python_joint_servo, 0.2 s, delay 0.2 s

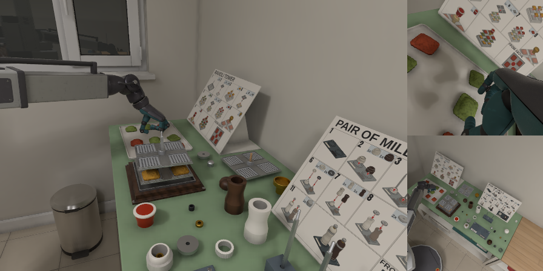R joints -48 84 215 -20 -59 38, 598 545 38, -9 -6 -99, 96 26 -10, 25, tips 15 17 107, 16 79 106, 7 36 87, -9 31 78, -18 32 70. Torso joints 688. Base. Camera 744 -415 452, 6 92 -40, 100 -4 4
arm.servo_j([-0.832, 1.458, 0.215, -0.352, -1.028, 0.672])
arm.gripper.move(0.025)
arm.move_thumb(0.015, 0.017, 0.107)
arm.move_index(0.016, 0.079, 0.106)
arm.move_middle(0.007, 0.036, 0.087)
arm.move_ring(-0.009, 0.031, 0.078)
arm.move_little(-0.018, 0.032, 0.070)
torso.move(0.688)
base.move(0.000, 0.000, 0.000)

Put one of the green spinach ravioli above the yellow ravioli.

arm.servo_j([-0.831, 1.443, 0.216, -0.353, -1.012, 0.677])
arm.gripper.move(0.026)
arm.move_thumb(0.016, 0.017, 0.107)
arm.move_little(-0.018, 0.032, 0.071)
